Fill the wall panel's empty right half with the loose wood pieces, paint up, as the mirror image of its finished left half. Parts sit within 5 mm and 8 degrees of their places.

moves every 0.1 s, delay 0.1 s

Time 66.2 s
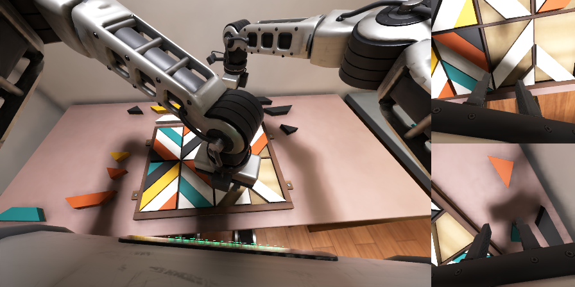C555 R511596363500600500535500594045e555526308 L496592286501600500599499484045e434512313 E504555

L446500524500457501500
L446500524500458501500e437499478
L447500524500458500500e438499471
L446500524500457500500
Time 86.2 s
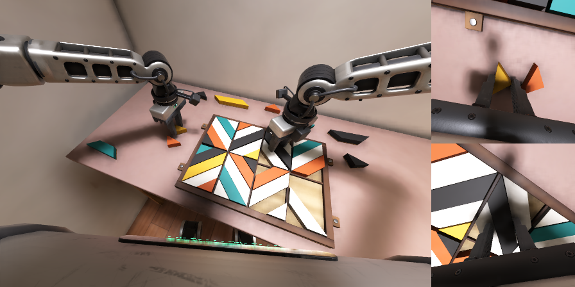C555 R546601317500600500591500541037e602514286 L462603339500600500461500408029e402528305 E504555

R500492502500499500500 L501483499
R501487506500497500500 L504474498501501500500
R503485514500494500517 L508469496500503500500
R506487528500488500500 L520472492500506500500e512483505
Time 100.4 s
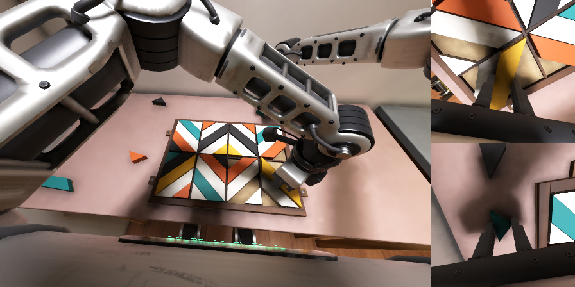C555 R546604360500600500500500400029e579521303 L540600290496600505576500565030e478517305 E504555

L500504500497499498500
L500504501497500497500
L500503501498500497510
L500501501499500499507
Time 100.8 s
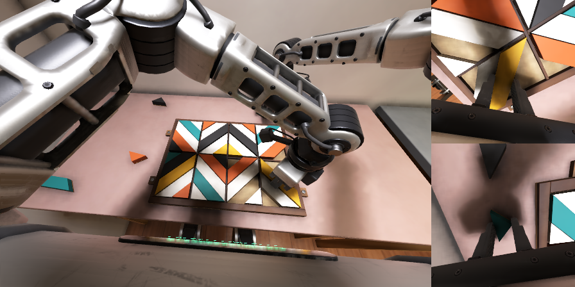C555 R546604360500600500500500400029e579521303 L540601290499600501576500565031e477518306 E504555

hold
hold
hold
hold
R500493500 L500495500
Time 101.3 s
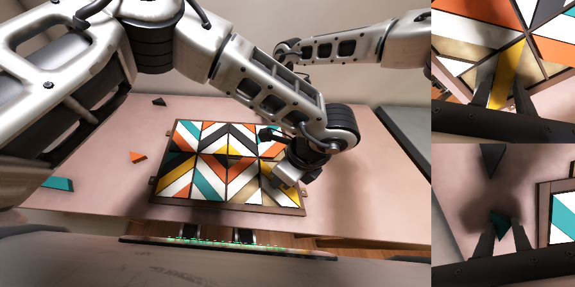C555 R546604360500600500500500400029e579521303 L540601290500600500576500565037e476519307 E504555

R500484499 L499489501500500500508
R500475497500498500500 L495482504500503500500
R500471494500493500500 L489479509500507500500
R501473487500484500500 L479482518500514500500
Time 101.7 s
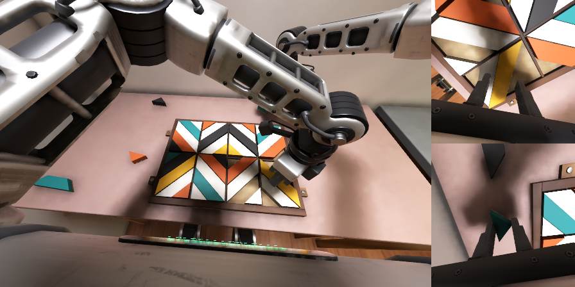C555 R546596359500600500502500400029e580518301 L539596291500600500578500562045e474516307 E504555

R501480479500475500500 L470487527500521500500
R502490469500465499500 L460493536500528500500
R502497462500457499500 L453498541500532500500
R502500458499453500500 L450500543500534500500
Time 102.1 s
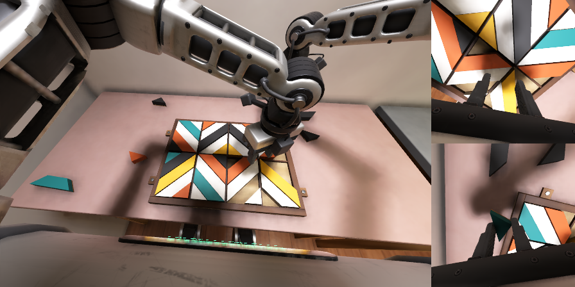C555 R547589346501600501553500415029e591510294 L521591307500600501597500526045e453514313 E504555

R502500457499451500500e523496482 L450501543500535500500
R502500457499451500500e522496481 L450501544500536501500
R502501457499451500500e521498481 L450500544500536501500
R502501456499450500500 L450500544500535500500
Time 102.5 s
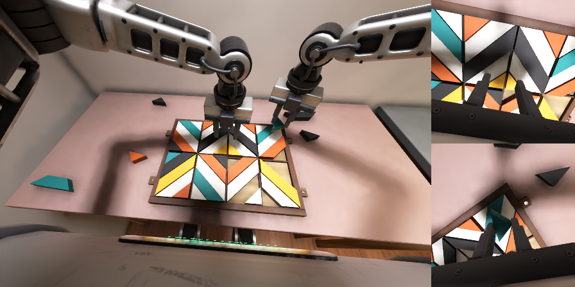C555 R548589327500600500596500473029e601509285 L499591326500600500596500473045e430517314 E504555

R502501457500451500500 L450500544500535500500
R502503459500453500500 L450500544500535500500
R502506463499457500500e513504486 L450500544501536501500
R502510470499466500500e509504490 L450500544501536501500
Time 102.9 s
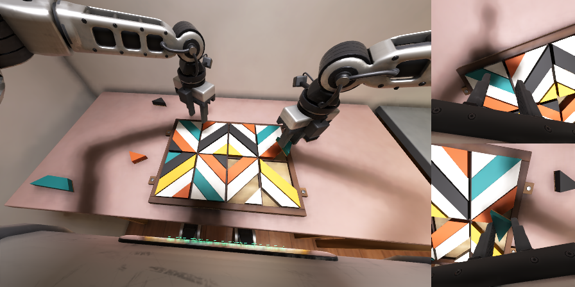C555 R549590311500600501593500536029e608511279 L479591343501600500574499433045e418520312 E504555

R501513479500475500500 L450500544500535500500
R501512488500485500500 L450500544500535500500
R500508495499494500500 L451501544500536500500
R500504498 L453504542501534500500
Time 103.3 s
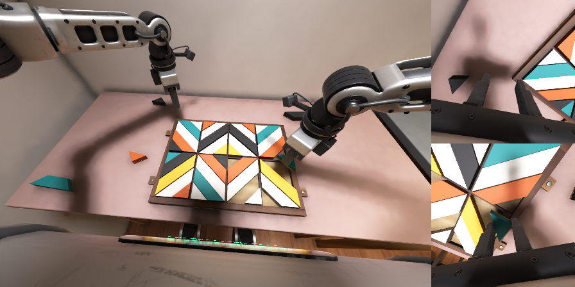C555 R549595303500600500577500564029e611513276 L457591363500600500530499405045e410524309 E504555

R500501500500500500500 L457509538501531500500
R500500500 L466514530501525501500
L476517522501519501500
L488515513501511500500
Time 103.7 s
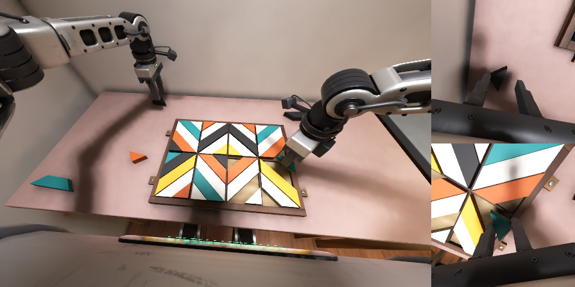C555 R549596303500600500576500565029e611513276 L440596377500600500489500401045e413529311 E504555

L495511506500505500500
L499506502
hold
hold
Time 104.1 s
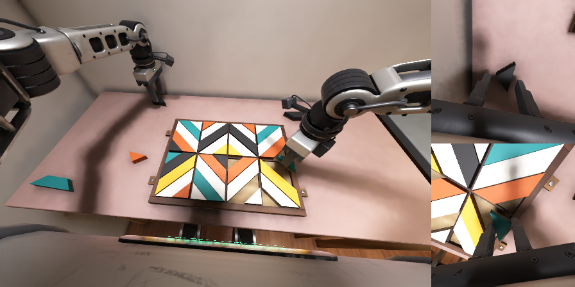C555 R549596303500600500576500564029e611513276 L437600380500600499482500402045e416533312 E504555

hold
R500501500 L501501500
R500503500 L501503500
R500505500 L501505500
R500505500 L501505500
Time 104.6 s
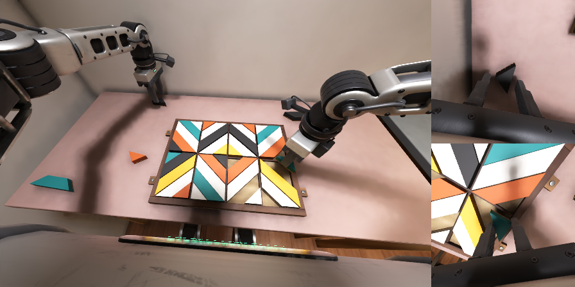C555 R549596303500600500576500564029e611514277 L438600380500600500482500402045e416533312 E504555

R500505499e501508501 L501505499
R500506499e503510500 L500505499
R500506500e501508501 L499504500
R500505501e501505501 L500503500
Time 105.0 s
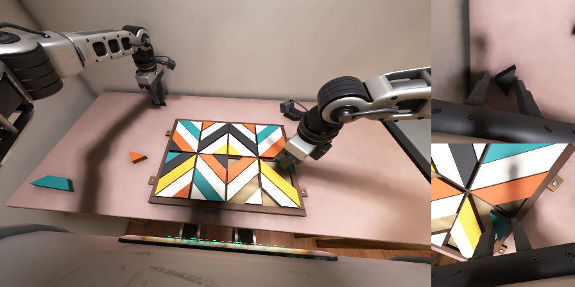C555 R549599303500600500576500565029e611516277 L438602380500600500482500402045e416534312 E504555

R500505501 L501502500501500500460
R501505500 L500501500501500500460
R501505500 L499500500500500500460
R501504501 L500500500500500500490
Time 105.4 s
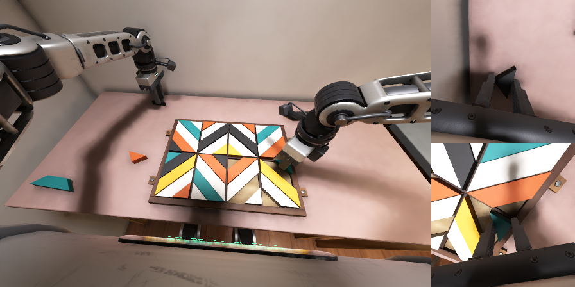C555 R549601303500600500576500564029e611519278 L438603380500600500482500402029e416535312 E504555

R501502502500500500510 L501500500500500500490
R501501501500500500508 L500500500500500500490
hold
hold
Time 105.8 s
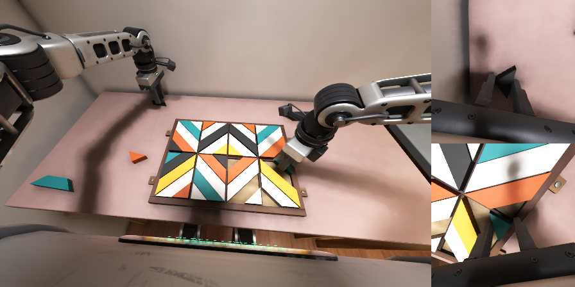C555 R550602303500600500577500564037e611519278 L438603380500600500482500402029e416535312 E504555

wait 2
R500495500 L500491500
R500490500500501500508 L500481500
R502484503500505500500 L502472498500499500500
R505482508500510500500 L506467494500498500500
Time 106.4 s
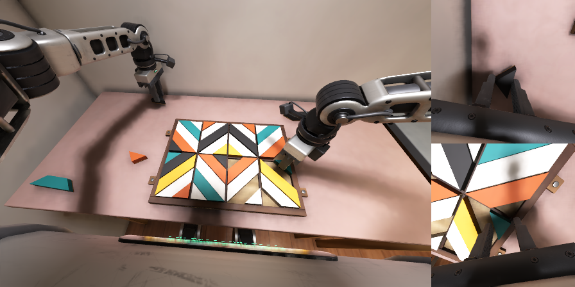C555 R550599303500600500578500563045e612517276 L438598379500600500482501402029e415531311 E504555

R509484516500519500500 L514470485500495500500
R514488524500528499500 L523478476499492500500e488480493
R518494532500537500500e499496500 L533488466499488500500e489484494
R521498536500544500500e497497503 L541496459499485500500
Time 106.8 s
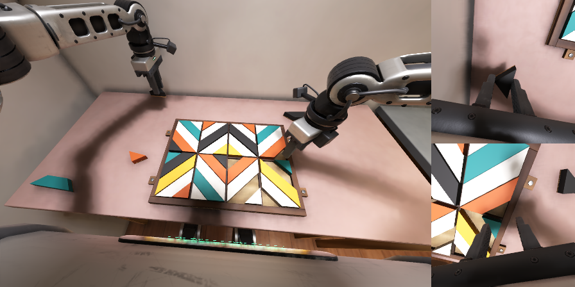C555 R554593310500600500592500540045e613516275 L444587373500600501489501401029e411524309 E504555

R522500538500547500500e496500506 L545500455500484500500
R522500539500547500500e494502509 L546501453500484500500
R522500539500546500500e492501511 L547500453499484499500
R523500538500547499500e491499511 L547501452499483499500
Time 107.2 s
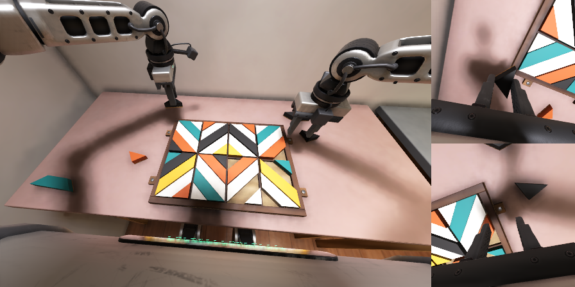C555 R563593327500600499596500472045e611516277 L463586354499600501512501401029e408520308 E504555

R523500538501547499500 L547500453500483500500
R522501538501546500500 L547500453500483500500
R521504537500544500500 L547500453499483499500
R520507534500541500500 L546501453499483499500
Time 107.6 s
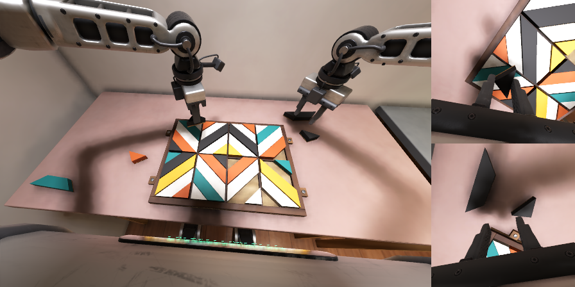C555 R573593343500600500554500416045e606517283 L483586333500600501537501407029e416517311 E504555

R516511527501533500500 L544505455499484500500
R511513519501524499500 L541509459500485500500e541497507
R506512511500513499500 L532514468500488500500e536499504
R503508505500505500500 L522516477500492500500e526505503
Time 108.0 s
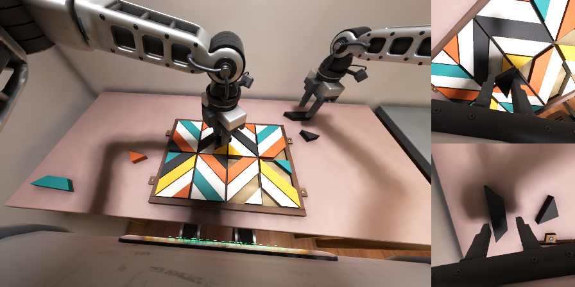C555 R580598356500600499503499400045e599522291 L504589312499600501559501420029e437516314 E504555

R501504502501502500500 L513514487500495499500e515508502
R500501501 L506511495e508505501
L502506499e501504501
Le501500500
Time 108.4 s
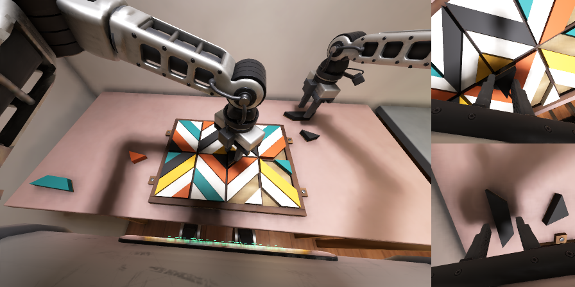C555 R581599357500600500500500400045e599522291 L509594307500600500564500423029e441518315 E504555

hold
L499500500
hold
L500500500
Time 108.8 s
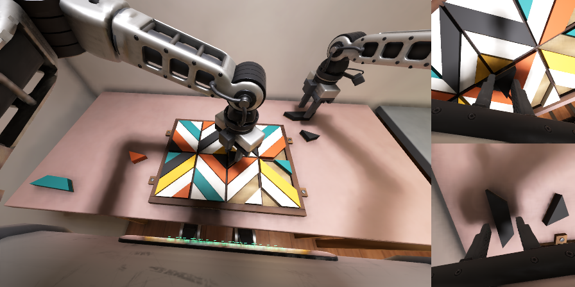C555 R581600357500600500501500400045e599522291 L509595307500600500564500423029e441517315 E504555

R500502500
R501504500 L501501500499499500500
R501505500 L501502500
R501505500 L500503500500500500500
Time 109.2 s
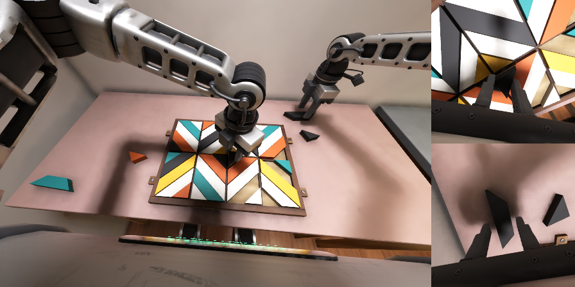C555 R581600357500600500501500400045e599522291 L509595307500600500565500424029e441518315 E504555

R501505500 L500504500
R500505500 L500504500
R500504500 L500504500
R500502500 L501505499
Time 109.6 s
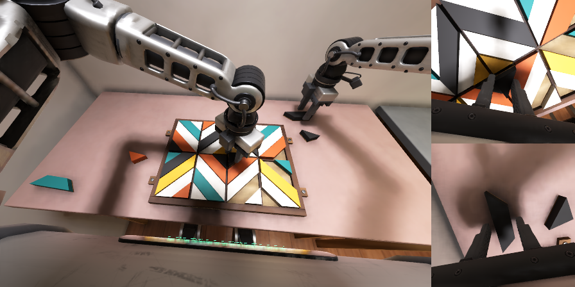C555 R581603357500600500501500400045e599524291 L509596307500600500565500424029e442519315 E504555

R500501500500500500460 L502506498
R500501500500500500460 L501505499
R500501500500500500460 L500505500
L499504500
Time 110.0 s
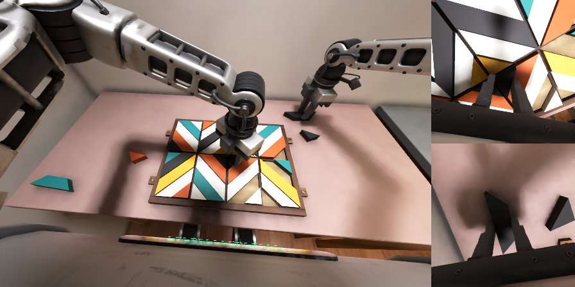C555 R581603357500600500501500400030e599524291 L510599306500600500565500424029e442520315 E504555

L499503501500500500510
L500502501500500500508
hold
hold
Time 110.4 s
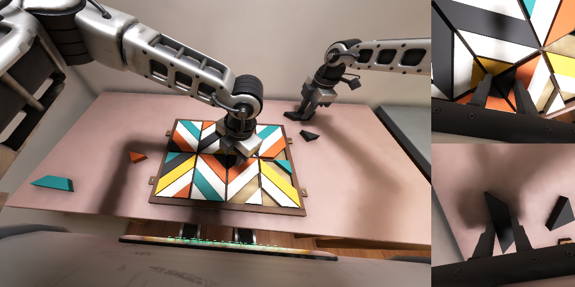C555 R581603357500600500501500400030e599524291 L510600307500600500565500424038e442521316 E504555

hold
hold
R500492500 L500495500
R499483500 L499490500500499500508
R498474498500497500500 L494485502500497500500
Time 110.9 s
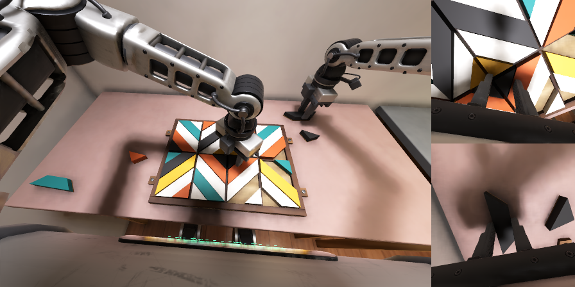C555 R581601357500600500501500400030e600522291 L510599306500600500565500424037e442519315 E504555

R496469494500493500500 L487482504500493500500
R491472487500485500500 L474484508500487500500
R486479478500476500500e511484485 L461488511500481500500
R480489468501465500500e515488482 L448494512500475500500
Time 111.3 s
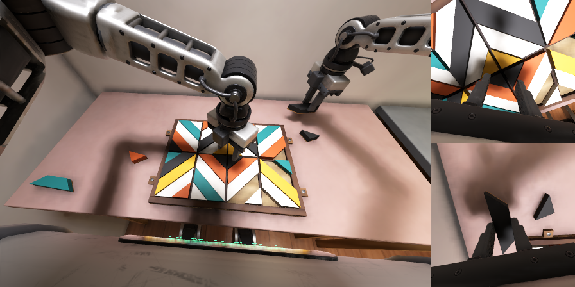C555 R579590354500600500513500401030e602517288 L503592309500600500573500432045e435516314 E504555

R475497461501457501500e517494480 L439498511500470500500
R473500458501453501500 L434500509500468501500
R472500457501451500500 L432500507500468501500
R471500456501451500500 L432500503500468501500
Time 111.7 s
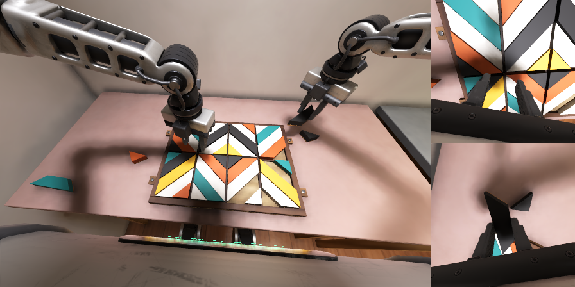C555 R568588335499600502574502433030e610514277 L474591314500600500597500474045e402515303 E504555

R471500456501451500500 L432500499500468500500
R472500456502451499500e505498491 L432501496500468500500e447510447
R472501456502451499500e503496494 L432501493499468501500
R473503458501453499500e499498500 L433500489499468501500
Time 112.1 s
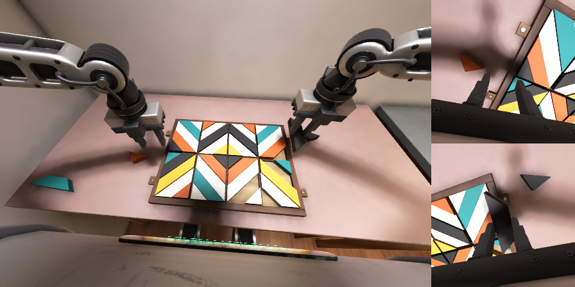C555 R556588318498600504600502493030e613514274 L448591313501600500599499517045e383518286 E504555

R476506462501457499500e498500503 L434500486500468501500
R481510469501466500500 L435500484500468501500
R486512478501476500500 L437500481500468501500
R492510488501486500500 L439500478500467501500
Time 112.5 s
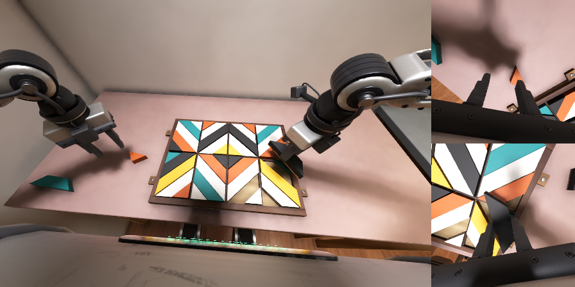C555 R545591301496600505582500558030e612514275 L416591306501600500575499566045e367534249 E504555

R496508494500494500500 L441501476499468501500
L445505475499470501500e509527450
L451510476499472501500e511523457
L462515480499477501500e510515468
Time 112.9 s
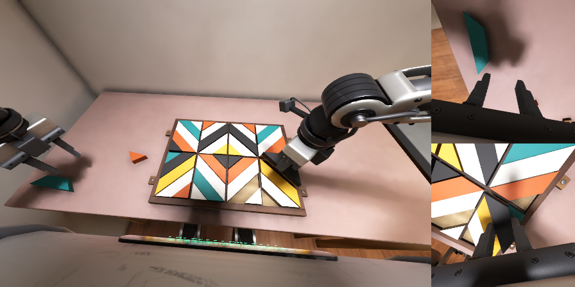C555 R544594298496600505576500565030e611515276 L394592297501600500541499591045e369544229 E504555

L473519485499484502500e508510479
L484517491500491502500e505504487
L493512496500496501500e502501494
L498506499
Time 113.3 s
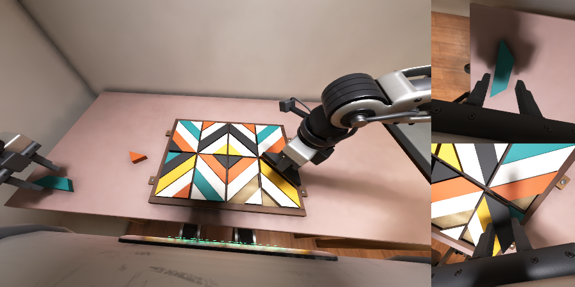C555 R544593298496600505576500565030e611515276 L382599290500600500516500599045e373549219 E504555

hold
L500500500500500500500
hold
R500501500
L499502501
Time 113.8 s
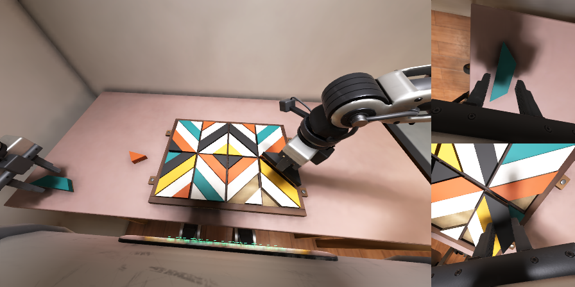C555 R544593299496600505576500565030e611515276 L382600290500600500515500599045e373549218 E504555

R500502500 L499504501
R500503500 L499505500
R500505500 L499505500
R499504499 L500505501
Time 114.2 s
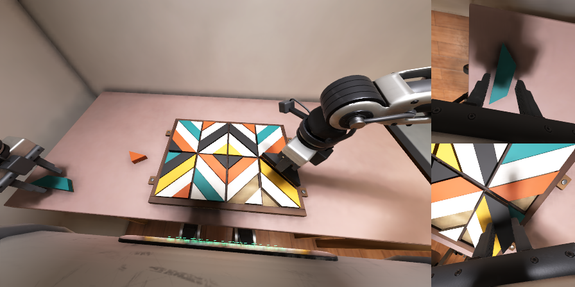C555 R544595299496600505576500565030e611516277 L381602290500600500515500599045e373548218 E504555

R498502498 L500505501
R498502498 L500504500
R499503499 L500502500500500500460
R500504500 L500501500500500500460
